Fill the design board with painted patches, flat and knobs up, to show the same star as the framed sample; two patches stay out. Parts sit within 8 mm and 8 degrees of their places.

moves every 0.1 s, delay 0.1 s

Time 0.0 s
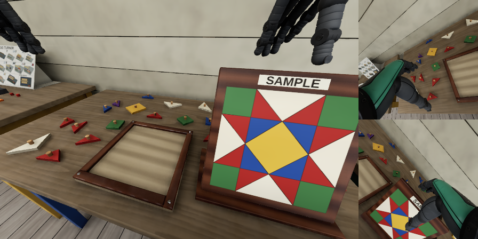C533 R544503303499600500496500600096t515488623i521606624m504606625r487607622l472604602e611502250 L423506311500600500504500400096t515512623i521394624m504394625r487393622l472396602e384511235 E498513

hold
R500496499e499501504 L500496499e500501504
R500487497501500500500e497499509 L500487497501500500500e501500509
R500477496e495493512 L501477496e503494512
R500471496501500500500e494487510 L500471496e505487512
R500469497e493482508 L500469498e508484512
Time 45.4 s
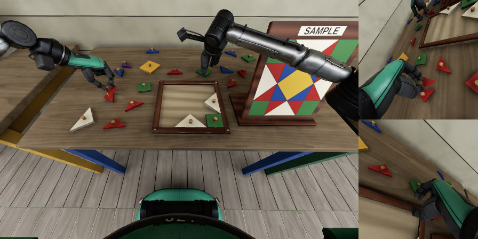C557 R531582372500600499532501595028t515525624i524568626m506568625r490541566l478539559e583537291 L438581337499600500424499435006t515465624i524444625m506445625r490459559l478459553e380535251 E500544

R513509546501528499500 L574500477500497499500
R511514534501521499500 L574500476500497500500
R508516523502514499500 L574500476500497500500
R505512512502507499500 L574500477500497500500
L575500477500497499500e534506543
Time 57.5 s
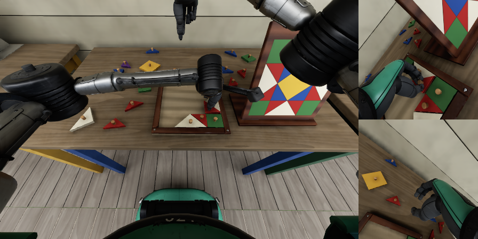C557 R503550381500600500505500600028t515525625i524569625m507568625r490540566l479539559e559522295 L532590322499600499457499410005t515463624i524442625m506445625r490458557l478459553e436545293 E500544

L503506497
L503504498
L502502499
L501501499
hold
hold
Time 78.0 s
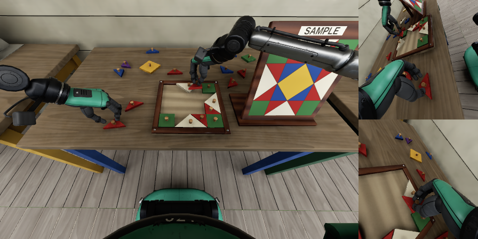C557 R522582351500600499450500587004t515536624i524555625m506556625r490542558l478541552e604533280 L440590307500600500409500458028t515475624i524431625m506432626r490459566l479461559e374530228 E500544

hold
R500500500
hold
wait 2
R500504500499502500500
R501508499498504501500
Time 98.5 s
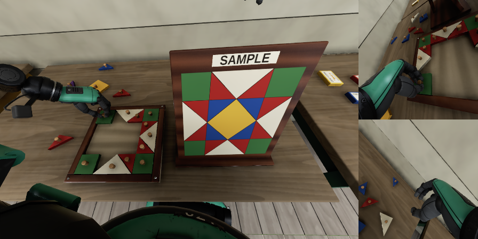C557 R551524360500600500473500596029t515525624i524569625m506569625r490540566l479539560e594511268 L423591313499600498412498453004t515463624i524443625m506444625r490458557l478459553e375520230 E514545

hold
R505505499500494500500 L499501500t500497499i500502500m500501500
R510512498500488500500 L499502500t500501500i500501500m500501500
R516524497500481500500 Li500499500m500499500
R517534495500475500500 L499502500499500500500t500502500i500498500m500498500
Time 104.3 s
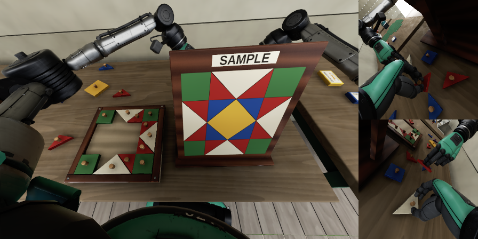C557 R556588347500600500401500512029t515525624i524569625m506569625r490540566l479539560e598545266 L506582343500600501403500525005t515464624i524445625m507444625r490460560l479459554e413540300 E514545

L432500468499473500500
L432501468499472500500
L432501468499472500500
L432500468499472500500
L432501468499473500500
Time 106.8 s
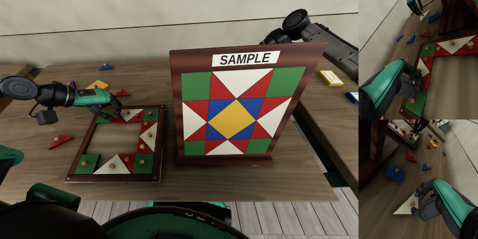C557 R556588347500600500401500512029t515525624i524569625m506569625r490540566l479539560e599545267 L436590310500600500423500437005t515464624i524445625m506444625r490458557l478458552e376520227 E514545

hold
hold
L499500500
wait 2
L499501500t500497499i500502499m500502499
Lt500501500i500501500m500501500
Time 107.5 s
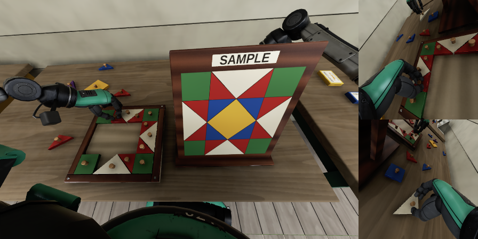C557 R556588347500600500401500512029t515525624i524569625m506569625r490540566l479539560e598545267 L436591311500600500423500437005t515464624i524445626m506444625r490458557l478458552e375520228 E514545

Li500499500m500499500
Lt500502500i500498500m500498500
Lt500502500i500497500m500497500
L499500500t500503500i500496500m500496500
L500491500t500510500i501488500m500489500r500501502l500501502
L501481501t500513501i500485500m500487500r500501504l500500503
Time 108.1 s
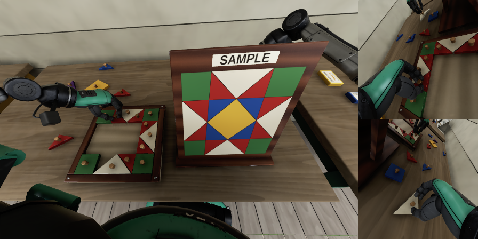C557 R556588347500600500401500512029t515525624i524569625m506569625r490540566l479539560e599545267 L436590311500600500423500437015t515469624i524439625m506438625r490458557l478459553e376520227 E514545

L505475505500499500500t500508501i499489500m500492500l501502505
L512477511500498500500t500501500i499497500m500498500r500503504l500501503
L523484523499496500500t500498500i500502500r500502503
L533492535499494500500r500501503l500500502
L543497546500493500500
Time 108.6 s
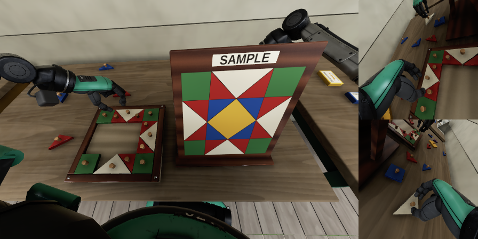C557 R556588347500600500401500512029t515525624i524569625m506569625r490540566l479539560e599545267 L444581320500600499426499433029t515475624i524431625m506431625r490461563l478460557e375522239 E514545

L548499551501492500500
L551499553501491500500r500499501
L551499553501491500500r500499501l501501501
L551499553501491500500r500499501e536522568
L550499553501491500500r500500501e543517562
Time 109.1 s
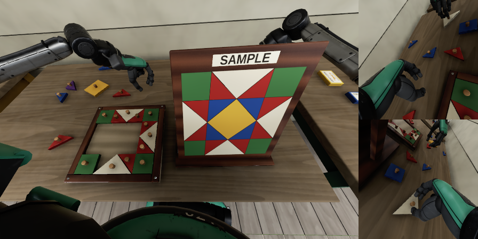C557 R556588347500600500401500512029t515525624i524569625m506569625r490540566l479539560e599545266 L468581346501600499437499423029t515475624i524431625m506431625r490460565l479461559e386535275 E514545

L550498553502491501500e549513557
L550499553501491501500e554511551
L550500553501491500500e558507546
L550500553501491500500
L550502553502491500500
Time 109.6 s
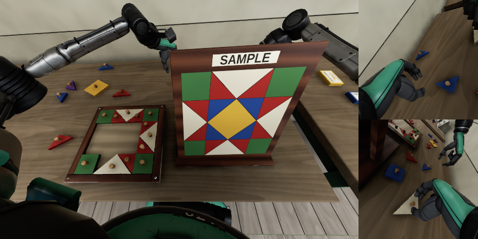C557 R556588347500600500401500512029t515525624i524569625m506569625r490540566l479539560e599545266 L493581372500600498449499414029t515475624i524431625m506431625r490460566l479461560e413540300 E514545

L549504552502491500500
L545510548502491500500
L539514543502492500500
L529517532502495501500
L519516522502496501500
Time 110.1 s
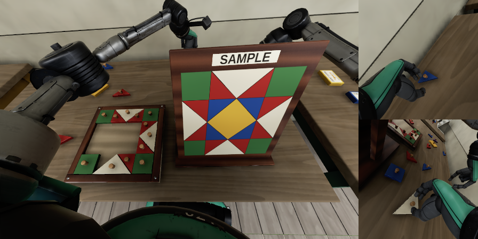C557 R556588347500600500401500512029t515525624i524569625m506569625r490540566l479539560e599545266 L514586394500600498461499408029t515475624i524431625m506431625r490460566l479461560e448540309 E514545

L509510511
L502504505
hold
hold
hold
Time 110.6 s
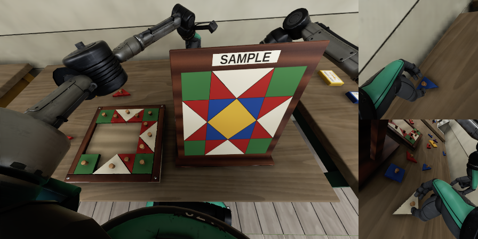C557 R556587347500600500401500512029t515525624i524569625m506569625r490540566l479539560e599545266 L516589397500600500463500407029t515475624i524431625m506431625r490460566l479461560e454540309 E514545

L499507501t500495500i500505500m501505500
L499514501
L499516501t500495500i500505500m500505500
L500511501t500495500i500505500m500505500
L500505501t500496500i500505500m500505500
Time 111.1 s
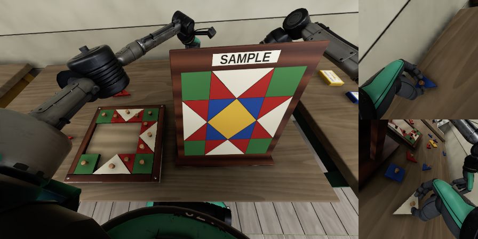C557 R556588347500600500401500512029t515525624i524569625m506569625r490540566l479539560e599545266 L516594398500600500463500407017t515469624i524437625m506437625r490460566l479461560e455542308 E514545

Lt500496500i500505500m500505500
Lt500495500i500506500m500505500
L499500499i500505500m500505500
Lm500505500
Lt500498499m500501499
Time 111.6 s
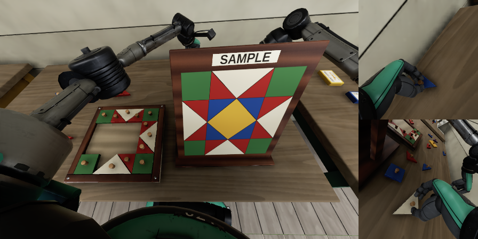C557 R556587347500600500401500512029t515525624i524569625m506569625r490540566l479539560e599545266 L516595398500600500463500407006t515465625i525443626m507444626r490460566l479461560e455543308 E514545

Lt501494498i499504499m500502499r500500499l500500499
L500498500t501491497i498505498m500502498r500500497l500500497
L500491500
L500483500m499503499r500500497e498490501
L500475500r500500497l501499497e497486502
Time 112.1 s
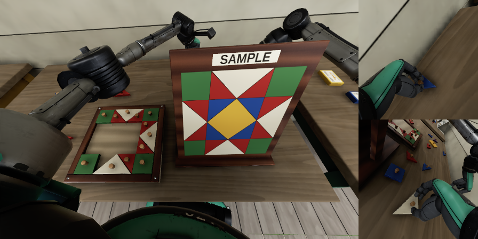C557 R556588347500600500401500512029t515525624i524569625m506569625r490540566l479539560e599545266 L516592398500600500463500407005t515464624i524444626m506444625r490460563l479461557e454541308 E514545

L500474499
L500483499r500500497
L500492499r500499498l500499498
hold
L500499500
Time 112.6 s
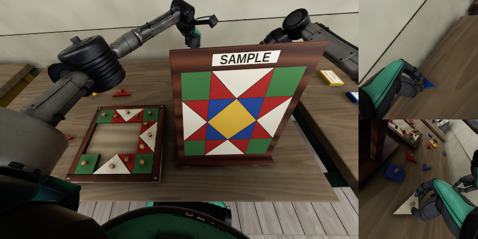C557 R556588347500600500401500512029t515525624i524569625m506569625r490540566l479539560e599545266 L516585398500600500463500407005t515464624i524444626m506445625r491459559l479459553e453538309 E514545

Lr499499499l500499499
hold
Re501495500
Re503487500 Lt500492498r500499499
Re504481501
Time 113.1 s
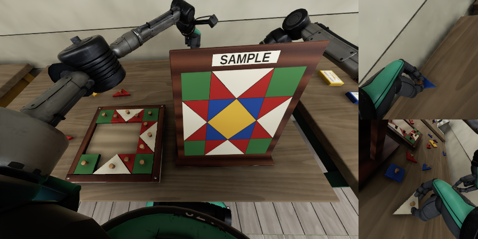C557 R556588347500600500401500512029t515525624i524569625m506569625r490540566l479539560e599543266 L516585398500600500463500407005t515464624i524444626m506445625r490458558l479458552e454538309 E514545

Re504479501
R500500499e503479501
Re502479501
Re500479502
Re499479502
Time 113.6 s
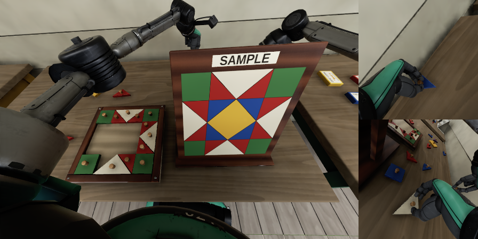C557 R556588347500600500401500512029t515525624i524569625m506569625r490540566l479539560e600532267 L516585398500600500463500407004t514464624i524444626m506445625r490458558l479458552e454538309 E514545

Re498481502
hold
hold
hold
R499508500t500503500i500498500m500497500
R498515501t500505500i500497500m500496500
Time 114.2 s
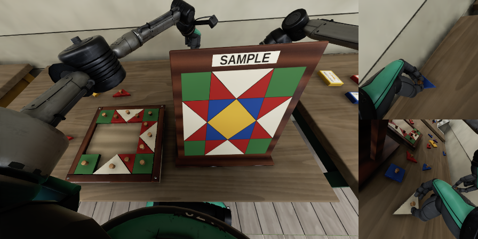C557 R556588347500600501401500512029t515525624i524569625m506569625r490540566l479539560e600528268 L516585398500600500463500407004t514464624i524444626m506445625r490458558l479458552e454538309 E514545

R498517501
R499512501t500504500i500497500m500496500
R500506500t500504500i500497500m500496500
R500503500m500496500
Rt499504500i500497501m500496501
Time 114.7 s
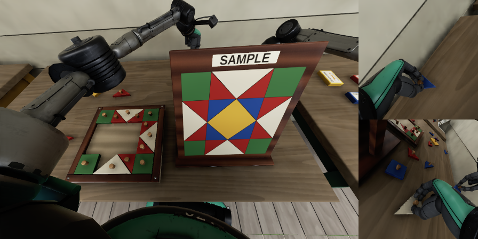C557 R555593348500600501401500512018t515530624i524564625m506562625r490540566l479539560e599531268 L516585398500600500463500407004t514464624i524444626m506445625r490458558l479458552e454538309 E514545

Rt500505500i500497501m500496501
Ri500496500m500495500
Rt500506500i500494500m500494500
Rt499501500i500494500m500494500
R500502499t499501499i500495500m500495500
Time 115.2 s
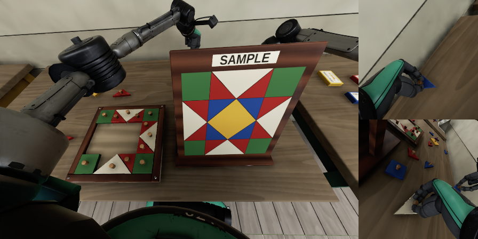C557 R555593348501600501401500512009t516533625i524558626m506555626r490540566l479539560e599530269 L516585398500600500463500407004t514464624i524444626m506445625r490458558l479458552e454538309 E514545

R500496500i500494500m500498500e500495500
R500487500t500506498i500498499m500499499e500490501
R500476500t501511497i499498498m500497498r500500498l500501498
R500474499t501512497r500500497l501500497
R500481499t501510498i499497499m500496498 L500499499
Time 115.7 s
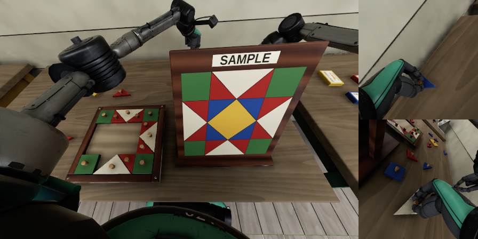C557 R555587347500600501401500512005t515534624i524555625m506553626r490540565l479539559e599526268 L516585398500600500463500407004t514464624i524444626m506445625r490458558l479458552e454538309 E514545

Rt500508498r500500497l501500497
Ri499495499m500495498r500500497
Rl500500498
Rr500500497l500500498
L499495496500502500500
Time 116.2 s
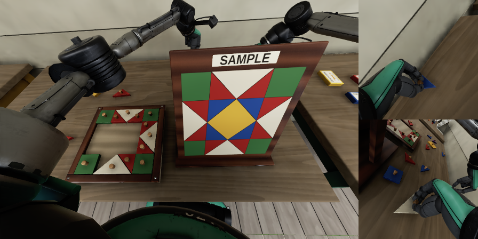C557 R555584347500600500401500512004t516535624i524556626m507553626r490540561l479539555e599526268 L516585398500600500463500407004t514464624i524444626m506445625r490458558l479458552e454538309 E514545

L497486491500504500500
R498493502499501500500m499496498r500501498l500501499 L492482481500508500500
R495483506500504500500 L487484467500513500500
R491468511500508500500 L483491456499518500500
R487455514500511500500e491478503 L482496451499520500500
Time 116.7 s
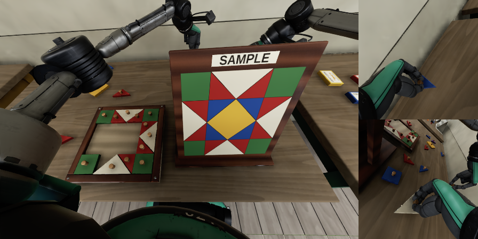C557 R554580349500600500401500516004t515535624i524556626m506553626r490541558l478540553e598523268 L513579388500600501451501413004t514464624i524444626m506445625r490458558l479458552e437539308 E514545

R483442516500514500500t501508498r500501499l500501499e488470502 L484499455499518500500
R479434514500517500500e487466501 L487500463499515500500
R477429510501520500500e489463498 L492499476499510500500
R475428505501521500500e488459494 L497499489
R474433497500521499500
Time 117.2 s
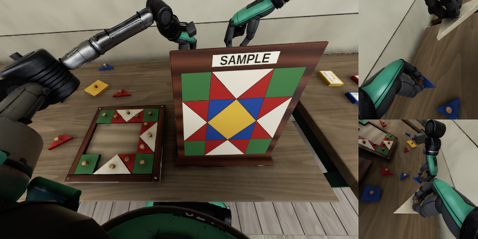C557 R545549355500600500410500543004t515535625i524556626m506553625r490542557l478541552e592506268 L507578371500600501431500428004t514464624i524444626m506445625r490458558l479458552e422541304 E514545

R474440490500520500500
R477453486500518500500
R481466485501515500500
R487481488500510500500e499481486
R494492493
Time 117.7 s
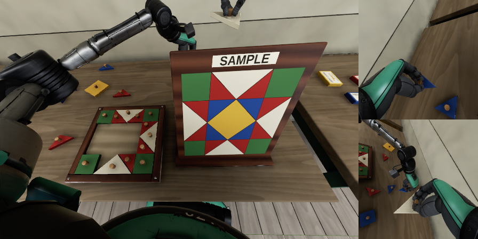C557 R533525350500600500426500568004t515535625i524556626m506553625r490542557l478541552e590492262 L507579371500600500431500428004t514464624i524444626m506445625r490458558l479458552e422541304 E514545

hold
hold
hold
hold
B498503498
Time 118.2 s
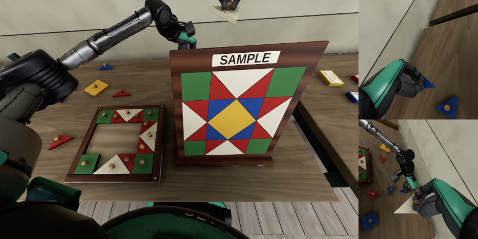C557 R532524349500600500428500569004t515535625i524556626m506553625r490542557l478541552e590491261 L507578371500600500431500428004t514464624i524444626m506445625r490458558l479458552e422541304 E514545

B496509496
B492517492
B489524489
L497499499500500499500 B485530486
B483536484
